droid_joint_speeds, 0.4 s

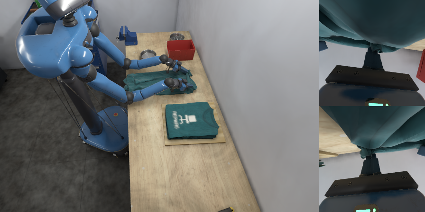R joints -8 28 82 6 -49 -6, 782 -106 931, 86 19 -48, -21 98 0, 3. L joints -11 30 79 6 -47 -6, 785 63 930, 85 -24 -47, 27 96 0, 3. Torso joints 600. Base. Camera 359 -1017 1991, 11 57 -81, 99 -15 3

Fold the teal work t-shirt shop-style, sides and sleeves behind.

[0.01, -0.02, -0.01, 0.02, 0.05, -0.01, 0.78, 0.00, -0.01, 0.00, 0.01, 0.02, -0.01, 0.78, 0.000, 0.000, 0.000, 0.000]
